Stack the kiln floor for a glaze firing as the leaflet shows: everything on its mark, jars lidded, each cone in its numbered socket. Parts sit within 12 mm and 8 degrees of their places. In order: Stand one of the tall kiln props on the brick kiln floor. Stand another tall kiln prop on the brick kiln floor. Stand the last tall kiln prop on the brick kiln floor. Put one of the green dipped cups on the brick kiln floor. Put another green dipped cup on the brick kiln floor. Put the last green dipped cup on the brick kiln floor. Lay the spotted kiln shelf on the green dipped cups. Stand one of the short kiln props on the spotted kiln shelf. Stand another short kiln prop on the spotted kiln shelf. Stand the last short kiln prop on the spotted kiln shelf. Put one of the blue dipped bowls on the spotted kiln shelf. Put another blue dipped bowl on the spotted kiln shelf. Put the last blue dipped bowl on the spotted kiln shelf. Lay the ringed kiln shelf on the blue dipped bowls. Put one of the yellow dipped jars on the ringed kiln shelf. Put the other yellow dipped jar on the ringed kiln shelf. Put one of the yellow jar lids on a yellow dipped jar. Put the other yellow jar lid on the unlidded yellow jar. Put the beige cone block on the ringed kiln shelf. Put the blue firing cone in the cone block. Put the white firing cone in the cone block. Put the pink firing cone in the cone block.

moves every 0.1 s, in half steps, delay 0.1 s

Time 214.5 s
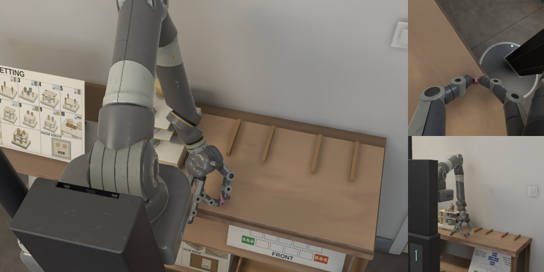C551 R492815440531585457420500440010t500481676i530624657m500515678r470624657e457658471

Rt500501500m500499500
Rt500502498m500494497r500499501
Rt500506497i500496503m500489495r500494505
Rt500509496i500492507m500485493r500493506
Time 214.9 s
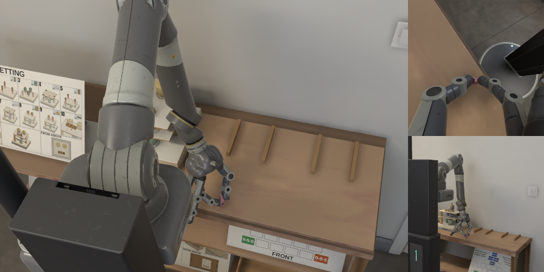C551 R492815440531585457420500440007t500482675i530623658m500513678r470623658e457658471

R500498500i500492507r500492506
R500482500i500492506r500492506
R500464503i500492506r500492506
R497448512i500492505r500492505
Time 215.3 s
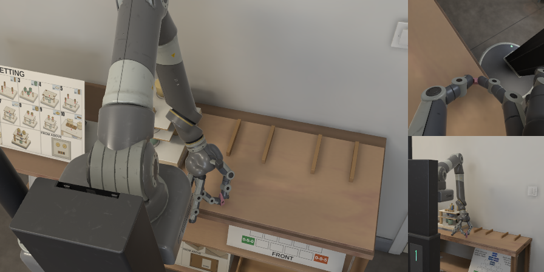C551 R492811440531585458420500440006t500483675i530613666m500512677r470613666e458654470

R491436525500498500500i500492505r500492505
R481428540499494498500i500493504r500492505
R469426552499490498500i500492504m500487495r500492505
R457426559500488500500i500493504r500492505
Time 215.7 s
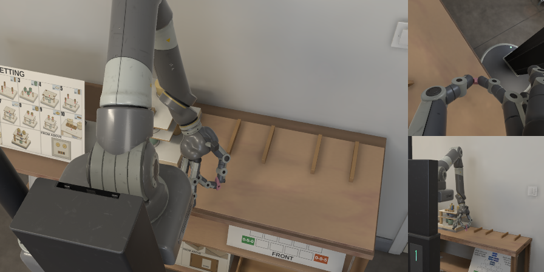C551 R488795448533585460423500437006t500483675i530604672m500512677r470604672e456639462

R451430561500486500500i500493503r500492504
R448436563497486500500i500494503
R444440564497486500500e462468474
R439442565499484498500i500497501r500498501e460470475
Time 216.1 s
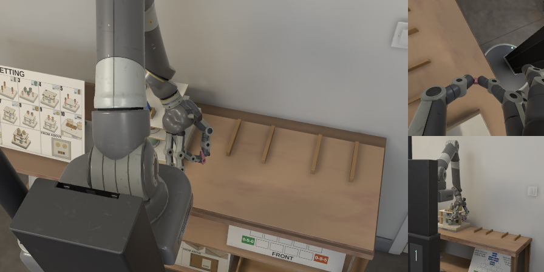C551 R476781462537585463430500429006t500483675i530597676m500512678r470596676e450628455

R437442562499484498500e464474477
R438444561500484500500
R437444562500484500500
R435442560499484498500
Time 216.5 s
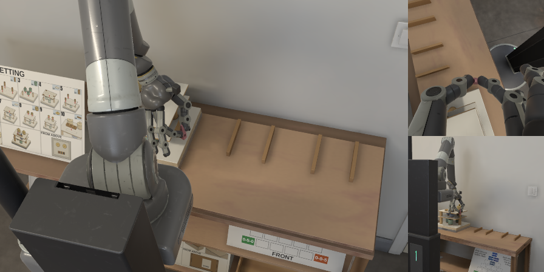C551 R462768476542585468439500420006t500483675i530594676m500512678r470595676e443623450

R433442560499482498500
R433444557500482500500
R433442557500484500500
R432442556500484500500
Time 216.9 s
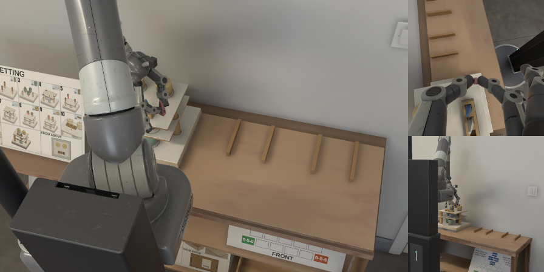C551 R448755488546585474450500413006t500483675i530595676m500512678r470595676e437620446

R429444555500482500500
R425450553500480500500
R422460550499480498500
R426496535499484498500
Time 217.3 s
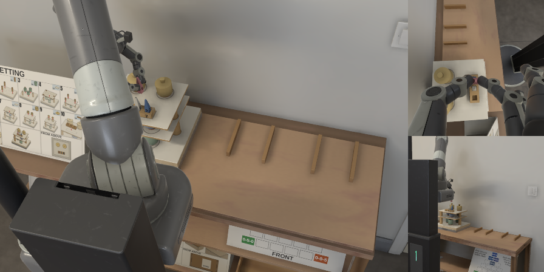C551 R431743500549585481463500407006t500483675i530595676m500512678r470595676e431621445

R435532520500486500500
R462558509
R487566503
R500558500
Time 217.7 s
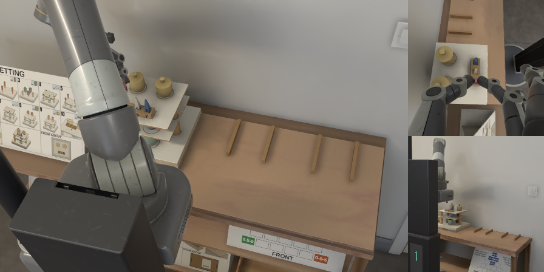C551 R422754503551585483469499405006t500483675i530595676m500512678r470595676e425629451

R503542500
R500522500
hold
hold
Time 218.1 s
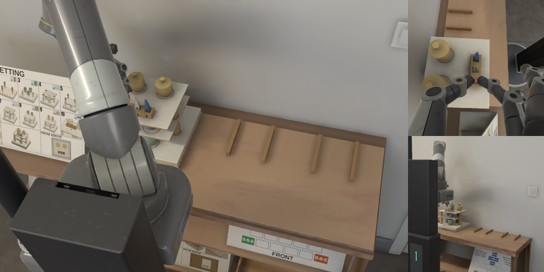C551 R422760503550585483469500405006t500483675i530595676m500512678r470595676e424632453

hold
R502510499498502501500
R503520498495504504500
R502524499494504502500
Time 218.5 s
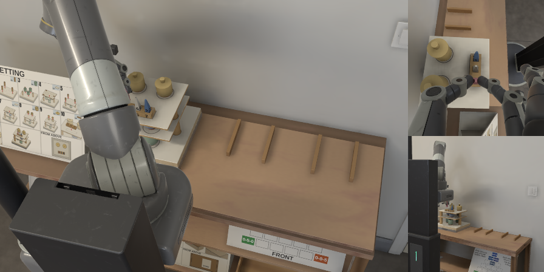C551 R422762502549585481468498405006t500483675i530595676m500512678r470595676e425634455

R500524500
R500524500
R500522500
R502516499
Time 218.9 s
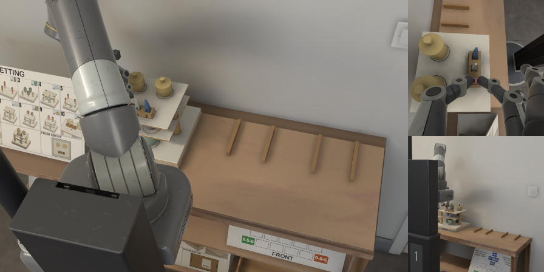C551 R422767502549585480467496406006t500483675i530595676m500512678r470595676e424637457

R502512499t500506498m500490496
Rt500502499m500497499
Rt500499500m500501500
Rt500498500m500502500
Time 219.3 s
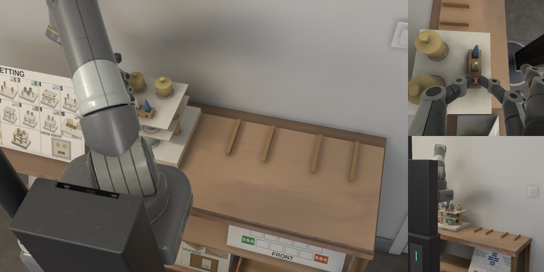C551 R423769502549585480467496406008t500482675i530595676m500514678r470595676e424638458

R500500500t500497500m500503500
Rt500495500m500504500
Rt500494500i500514493m500507500r500514492
Rt500496500i500517491r500517491
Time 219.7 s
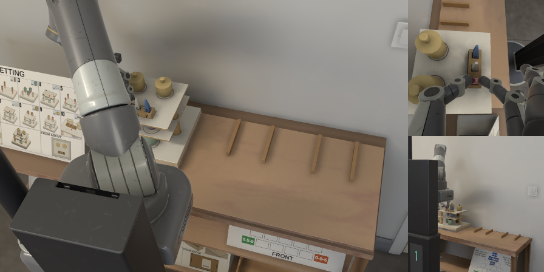C551 R423769502549585480467496406017t500478675i530597675m500518678r470597675e424638458

Ri500520488r500517490
Ri500517488r500516489
R500496500i500513490r500512490
R500484500i500509493r500510492
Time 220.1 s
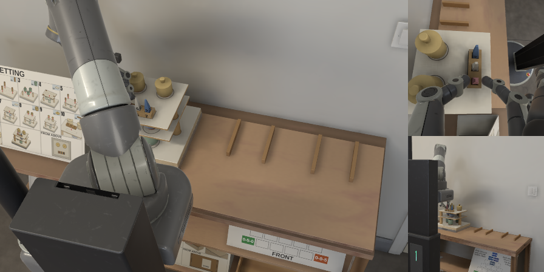C551 R422768502549585480467496406022t500476675i530620661m500522678r470619662e424638458

R502466499500502500500r500506495
R514450495501504502500
R527440489501508502500
R551442481501514504500
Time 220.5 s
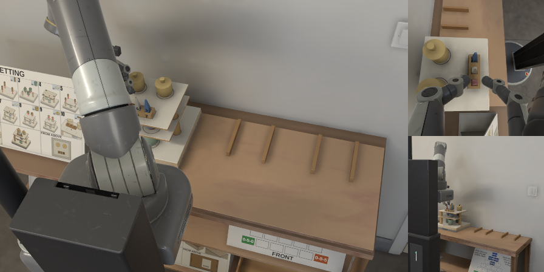C551 R425758501547586479464497407023t500476675i530624657m500522678r470625657e427631453

R573450473503522508500t500495501m500505500
R588464467505526509500t500487501m500513500
R595476462503528508500t500480500m500519500
R595486462505530506500m500516500
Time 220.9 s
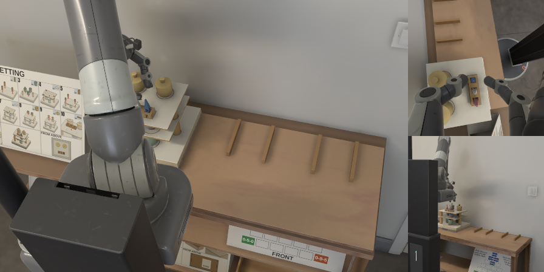C551 R443750494538589474448497415043t500466676i530624657m500532678r470625657e441619446

R596490463506530508500
R597492462506528508500e547470466
R599492461508528507500
R597492462508528507500
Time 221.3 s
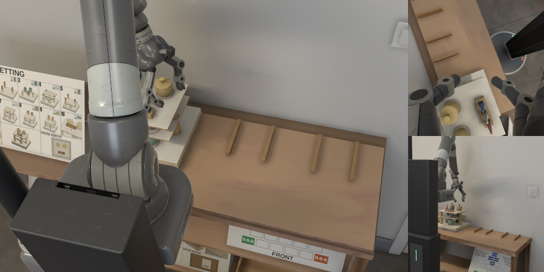C551 R465748486527592472430498428063t500456676i530624657m500542678r470625657e452612438

R596492463506530505500
R596494463508530504500
R590494463508526504500
R580492466508522504500
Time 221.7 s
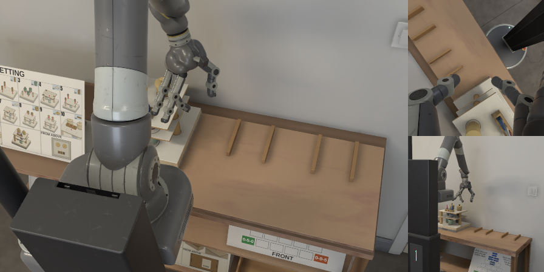C551 R485747478517595473416499445063t500456676i530624657m500542678r470625657e462608431

R568494473507520502500
R551496481506516501500
R535498486503510500500
R517498492
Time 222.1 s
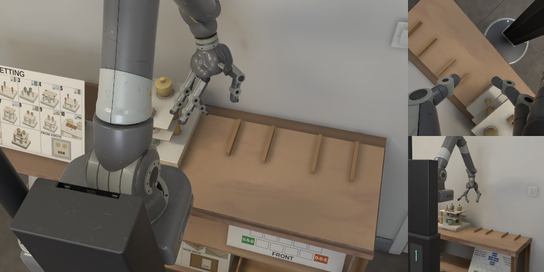C551 R497746474512596476410500456063t500456676i530624657m500542678r470625657e467607427

R504500499500502500500
hold
R500500500
hold
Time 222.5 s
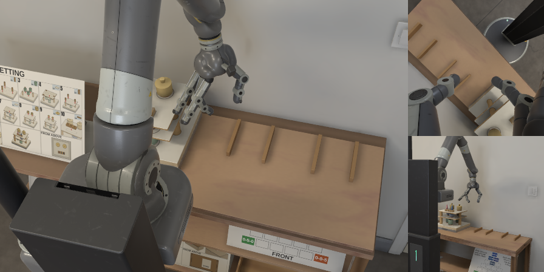C551 R498746473512596475410500456063t500456676i530624657m500542678r470625657e467607427

hold
hold
hold
hold
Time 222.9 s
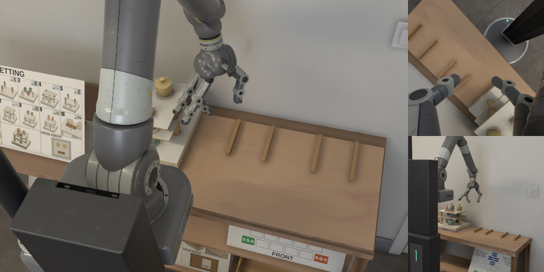C551 R498746473512596475410500456063t500456676i530624657m500542678r470625657e467607427

hold
hold
hold
hold
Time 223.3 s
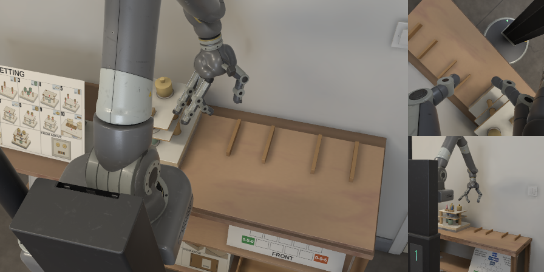C551 R498746473512596475410500456063t500456676i530624657m500542678r470625657e467607427

done
